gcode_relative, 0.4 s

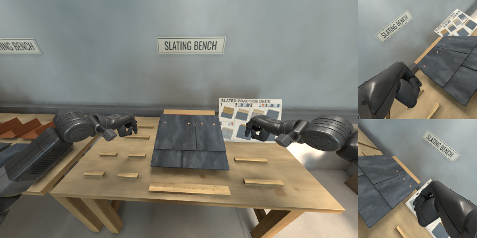R 525 -265 1040, 36 16 -92, 84 37 40, 0, tips 21 44 80, 17 48 124, 6 44 75, -10 40 66, -22 39 60. L 522 221 1040, 36 -16 -92, -84 37 -39, 0, tips 21 -44 80, 17 -48 125, 6 -44 74, -10 -40 66, -22 -39 60. Base. Head 3 28. Camera 120 5 1367, 84 5 -53, 5 -100 0

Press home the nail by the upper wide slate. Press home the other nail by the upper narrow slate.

T1 G91 G1 X-29.4 Y-16.2 Z10.6 A-0.9 B2.2 C0.9 S0.0
T2 G91 G1 X-25.2 Y11.9 Z10.3 A0.6 B1.8 C-0.7 S0.0
